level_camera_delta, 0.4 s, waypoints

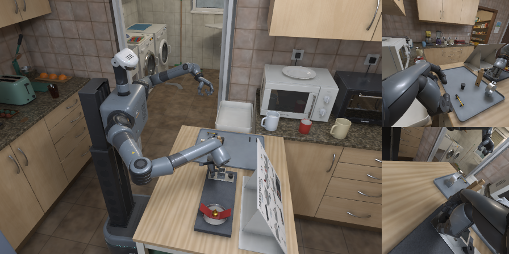R 106 950 975, 0 100 0, -9 0 100, 30, tips 17 23 124, 26 70 125, 6 70 125, -13 40 66. L 93 783 1501, -9 75 -65, -95 13 28, 12, tips 17 -26 108, 26 -66 109, 6 -44 74, -13 -40 66. Base. Camera 1005, 0 56 83, 100 0 0

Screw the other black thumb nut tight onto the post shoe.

R500499501500494501477t500507499i500493499m500493499r500500500 L499500501500500500499t500500500i500500500m500500500r500500499 B500500500
